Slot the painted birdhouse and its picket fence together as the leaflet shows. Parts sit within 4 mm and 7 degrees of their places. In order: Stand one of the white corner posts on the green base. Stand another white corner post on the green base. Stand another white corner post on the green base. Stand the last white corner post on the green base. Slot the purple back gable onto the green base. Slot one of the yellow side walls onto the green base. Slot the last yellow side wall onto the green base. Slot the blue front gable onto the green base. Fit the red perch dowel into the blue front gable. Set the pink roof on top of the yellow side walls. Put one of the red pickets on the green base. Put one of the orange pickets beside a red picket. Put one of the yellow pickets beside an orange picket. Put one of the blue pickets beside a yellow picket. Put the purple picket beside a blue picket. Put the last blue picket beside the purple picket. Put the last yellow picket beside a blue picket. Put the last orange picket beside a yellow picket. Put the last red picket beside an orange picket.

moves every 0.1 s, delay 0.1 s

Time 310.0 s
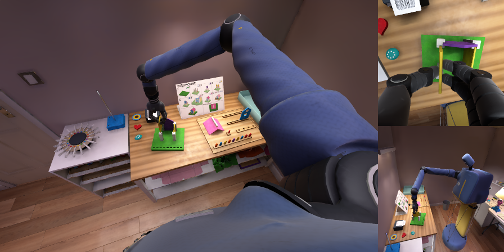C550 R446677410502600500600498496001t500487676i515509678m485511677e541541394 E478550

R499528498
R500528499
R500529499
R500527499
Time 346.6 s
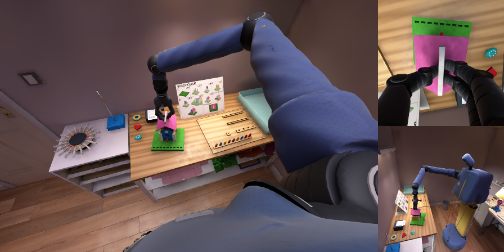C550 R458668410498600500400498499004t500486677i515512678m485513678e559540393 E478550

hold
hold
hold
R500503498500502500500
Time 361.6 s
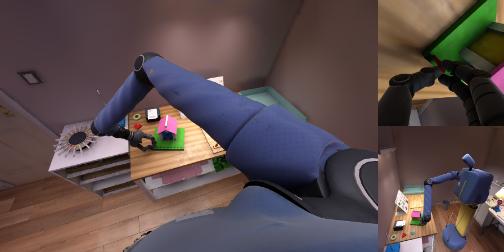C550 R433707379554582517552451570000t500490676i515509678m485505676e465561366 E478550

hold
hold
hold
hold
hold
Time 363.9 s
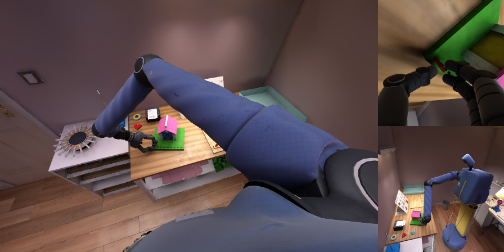C550 R433709379554582518551451571011t500482676i515517678m485515677e465562365 E478550

hold
hold
hold
hold
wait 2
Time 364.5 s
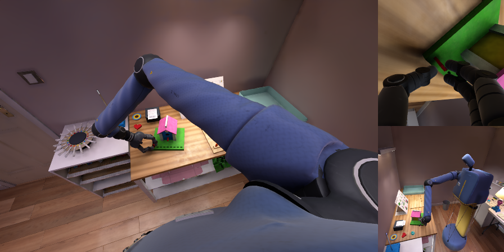C550 R433709379554582518551451571013t500482676i515517678m485516678e465562365 E478550

hold
hold
R500487498
R503475497
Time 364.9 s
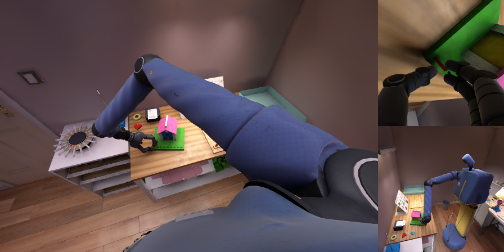C550 R433709379554582518551451571013t500482676i515517678m485516678e465562365 E478550

R517471495e512473511
R533475493500499500500e516464513
R550484492499498500500
R559493490498497500500e535479522
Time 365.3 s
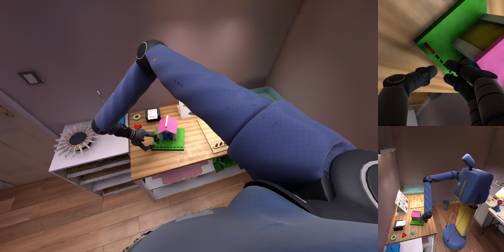C550 R440699378553583520550451571013t500482676i515517678m485516678e470550370 E478550

R563497490498496500500
R562498490498496499500
R557498491498496499500
R553498492499496499500
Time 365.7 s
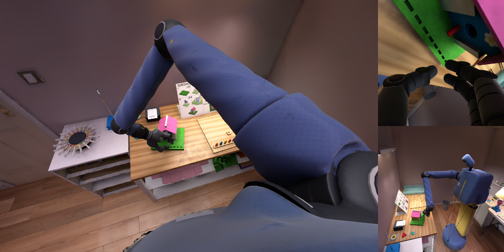C550 R466697374551583521546453575013t500482676i515517678m485516678e486541379 E478550

R553498493499496499500e539502517
R558498495498496499500
R561498499498496499500
R563498502499496499500
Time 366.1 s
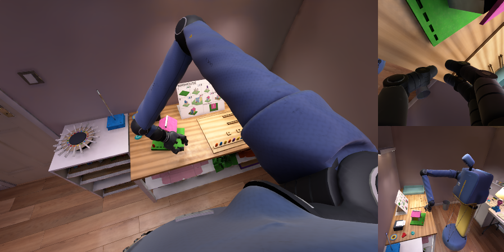C550 R490697371550583523541454579013t500482676i515517678m485516678e503540386 E478550

R562497504499496500500
R562497506498495500500
R560497510498495499500e564499511
R559497513499495499500e574507509
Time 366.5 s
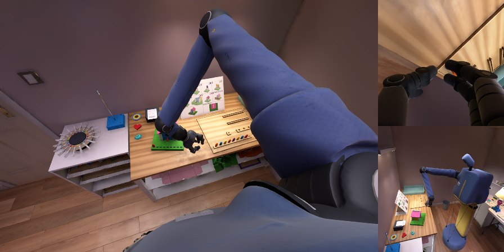C550 R517697374549584525535456583013t500482676i515517678m485516678e525537392 E478550

R556498514499496499500e579511505
R555498516499496499500e580510500
R553497517499496499500e581507495
R553497517500496500500e580504490
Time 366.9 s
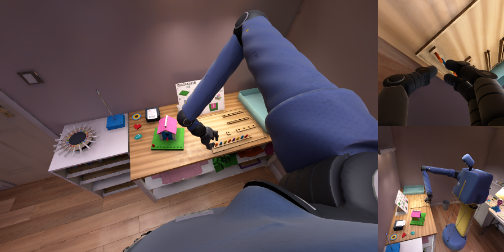C550 R542696380548584526529457586013t500482676i515517678m485516678e558539394 E478550

R552498516500496500500e579504485
R550502516500496499500e573508482
R545507514500497499500e563511481
R529512510e546518484
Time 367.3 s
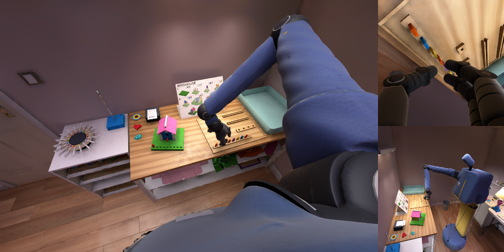C550 R565697388547584527523458588013t500482676i515517678m485516678e591541388 E478550

R514515504e529525490
R504510501e515519495
hold
hold
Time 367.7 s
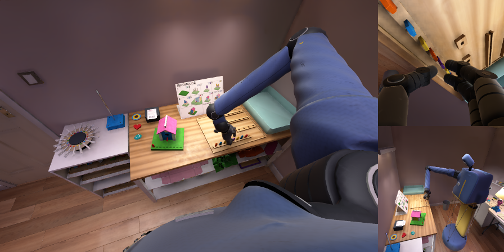C550 R573702392547584528522458588013t500482676i515517678m485516678e603549383 E478550

R499498498500499500500
hold
hold
hold
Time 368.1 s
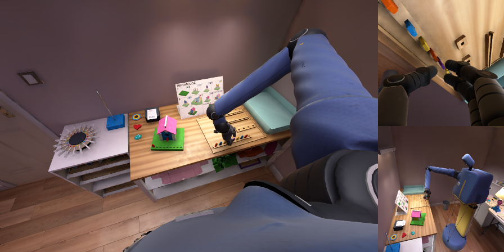C550 R573702392547584528521458588013t500482676i515517678m485516678e604549383 E478550

hold
hold
R498498498
hold
hold
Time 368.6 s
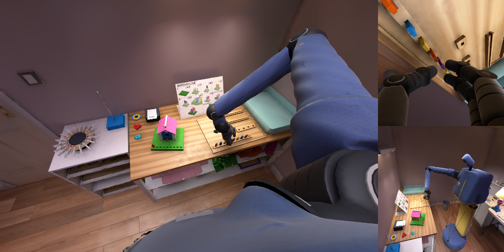C550 R573702391547584528521458588013t500482676i515517678m485516678e604549383 E478550

hold
R499506499
R499513498501500501500e508516497
R499516498e514524494
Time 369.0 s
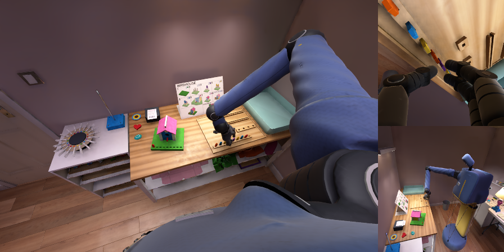C550 R573704392546584528521458588013t500482676i515517678m485516678e603550383 E478550

R500514498e509521495
R500508498500500500500
hold
hold
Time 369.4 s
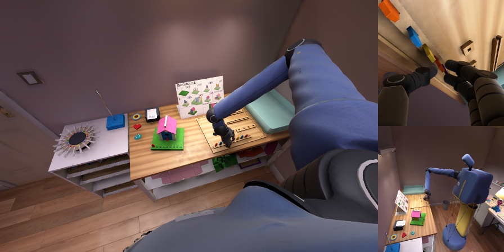C550 R573709391546584528522458588013t500482676i515517678m485516678e605557382 E478550

Rt500504500i500496500m500496500
Rm500495500
Rt500505500i500495500m500495500
Rt500505500i500495500m500495500
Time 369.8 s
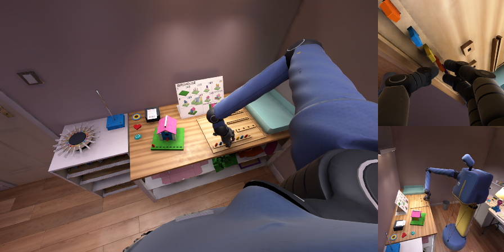C550 R573709391546584529522458588006t500485676i515514678m485513678e605557382 E478550

Rt500504500i500495500m500495500
Rt500505500i500495500m500495500
Rt500501500i500499500m500499500
Rt500503498i500498498m500498498
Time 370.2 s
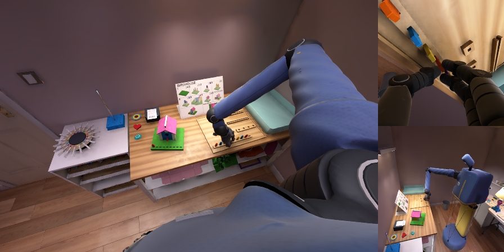C550 R573709391546584529522458588000t500489677i515510679m485508678e605557382 E478550

Rt500505497i500495497m500497498
Rt500506497m500496498
Rt500506498i500494498
hold
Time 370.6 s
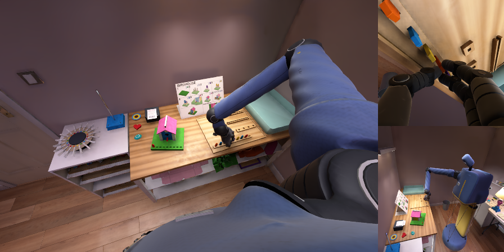C550 R573709391546584529522458588000t500490676i515510678m485505676e605557382 E478550

hold
Ri500493498m500498499
hold
hold
R500486499
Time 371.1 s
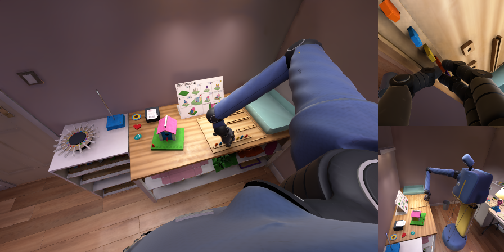C550 R573709391546584529522458588000t500491676i515510678m485505676e605557382 E478550

R499471498
R492458495500501501500
R482452492500502501500
R467454487499503502500e486475506
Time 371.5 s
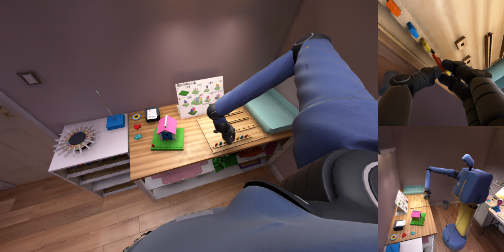C550 R572699390545585528523458588000t500491676i515510678m485505676e609550380 E478550

R452462482499505504500e473480511
R443472479499506504500e462489515
R440482477499506504500e454494517
R439486477499505505500e451496515
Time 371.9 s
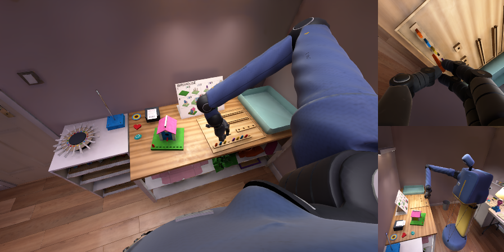C550 R553683384542587525530461587000t500491676i515510678m485505676e598542385 E478550

R438488477499505505500e451499513
R438491479499505505500e453500511
R435492483500505506500e450501509
R435499487500505505500e453505508
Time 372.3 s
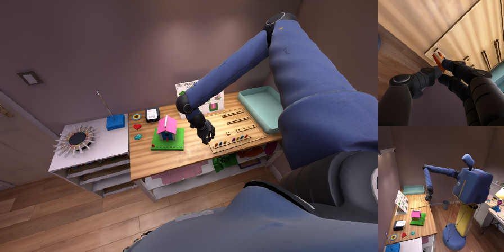C550 R527678375537590522539464584000t500491676i515510678m485505676e575540391 E478550

R435502491500505505500e453509505
R438505496500505506500e457503503
R440508499500505506500e451494500
R439511503500505506500e454498499
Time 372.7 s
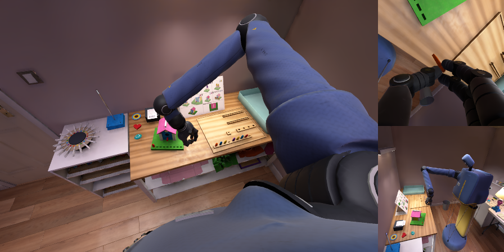C550 R499679371532593519548467581000t500491676i515510678m485505676e553542394 E478550

R438516505500505506500e460512498
R438517508501505506500
R439519509501504506500e460516495
R439519510501504506500e458513493
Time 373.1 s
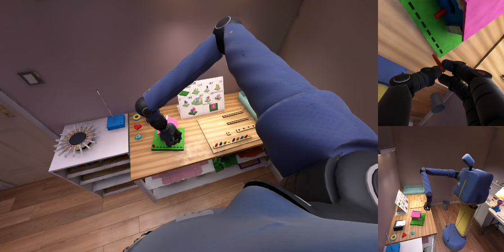C550 R473687374526595517557470577000t500491676i515510678m485505676e532545393 E478550

R440520509502504505500e461515493
R452522507502502504500
R467525505501501503500
R483524503
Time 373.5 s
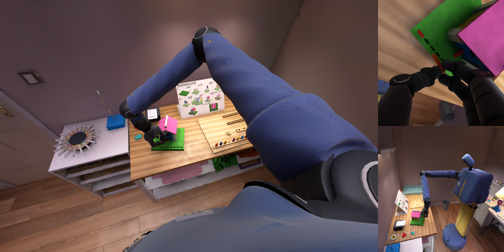C550 R448696378522596517563473573000t500491676i515510678m485505676e514551390 E478550

R494518502i500492497
R500510499
R501502499
hold
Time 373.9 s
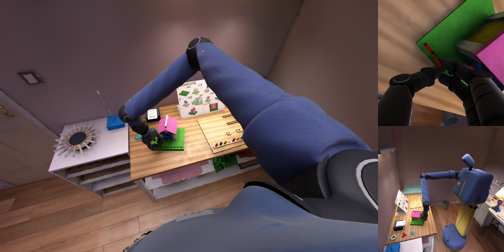C550 R444704379520596517563474573000t500491676i515510678m485505676e510557388 E478550

hold
R498500499500501500500
R497502500499502500500
R497503500
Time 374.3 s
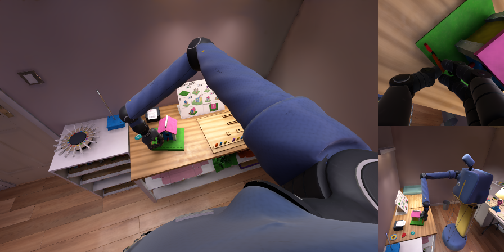C550 R443704379520596517564474572000t500491676i515509678m485505676e510558389 E478550

R499502500500501499500
R500502499
hold
R499501499500500498500
